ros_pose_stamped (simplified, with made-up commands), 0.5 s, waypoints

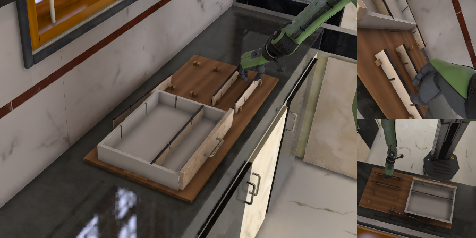R 340 -626 92, -9 -42 -91, 99 -9 -5, 22, tips 15 28 124, 21 65 125, 4 65 125, -13 66 122. Base. Camera 413 1001 1017, 9 -82 -57, -99 -14 5
pose: {position: {x: 0.3398, y: -0.6264, z: 0.0918}, orientation: {x: 0.718, y: 0.661, z: -0.176, w: 0.127}}
gripper: {position: 0.0217}
thumb: {thumb_x: 0.0149, thumb_y: 0.0283, thumb_z: 0.1239}
index: {index_x: 0.0214, index_y: 0.0652, index_z: 0.1253}
middle: {middle_x: 0.0040, middle_y: 0.0649, middle_z: 0.1253}
ring: {ring_x: -0.0128, ring_y: 0.0659, ring_z: 0.1216}
base: {forward: 0.0000, left: 0.0000, turn_left: 0.000}

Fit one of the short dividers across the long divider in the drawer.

pose: {position: {x: 0.3398, y: -0.6264, z: 0.0398}, orientation: {x: 0.718, y: 0.661, z: -0.177, w: 0.127}}
gripper: {position: 0.0220}
thumb: {thumb_x: 0.0150, thumb_y: 0.0283, thumb_z: 0.1239}
index: {index_x: 0.0219, index_y: 0.0654, index_z: 0.1251}
middle: {middle_x: 0.0041, middle_y: 0.0642, middle_z: 0.1249}
ring: {ring_x: -0.0127, ring_y: 0.0651, ring_z: 0.1216}
